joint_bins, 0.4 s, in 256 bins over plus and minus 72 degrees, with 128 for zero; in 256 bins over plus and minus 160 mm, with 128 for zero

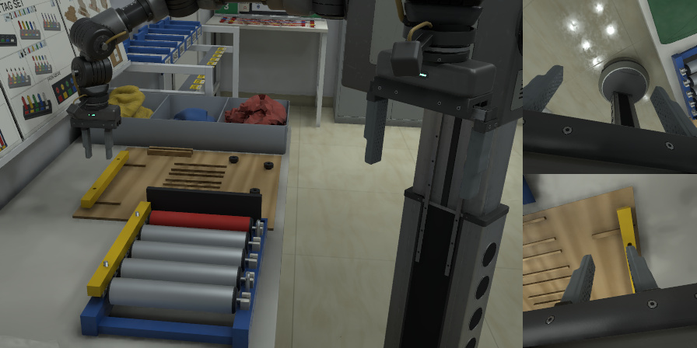R joints 88 67 -119 65 -62 12 -132, 448 -662 152, 0 0 -100, 68 -74 0, 40. L joints 130 27 -129 90 -72 34 147, 564 288 452, 0 0 -100, 0 -100 0, 110. Torso joints 874. Base. Camera 1097 598 691, -64 -66 -39, -73 68 3

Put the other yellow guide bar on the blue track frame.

125 129 123 105 130 142 109 93 128 128 128 128 128 128 128 255 128 128 128 128
